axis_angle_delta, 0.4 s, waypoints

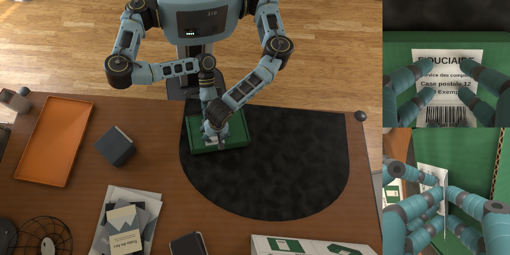R 472 -20 94, 77 0 -64, -64 0 -77, 0, tips 19 -7 130, 19 5 131, -19 5 131, -19 -7 130. L 538 -17 88, 1 0 -100, 0 -100 0, 27, tips 18 22 131, 19 -22 131, -19 -22 131, -19 21 131. Base. Camera 816 -134 980, -34 3 -94, 15 99 -2

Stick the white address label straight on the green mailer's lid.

right position: 0.1 0.0 0.0; gripper: 1.2; thumb: 0.0 -0.8 0.0; index: 0.0 1.0 0.0; middle: 0.0 1.0 0.0; ring: 0.0 -0.7 0.0
left position: 0.0 0.0 -0.9; rotation: 0.07 1.00 0.01 0.7; gripper: 3.1; thumb: 0.0 0.2 0.1; index: 0.0 -0.2 0.1; middle: 0.0 0.0 0.0; ring: 0.0 0.2 0.0
base: 0.0 0.0 0.0
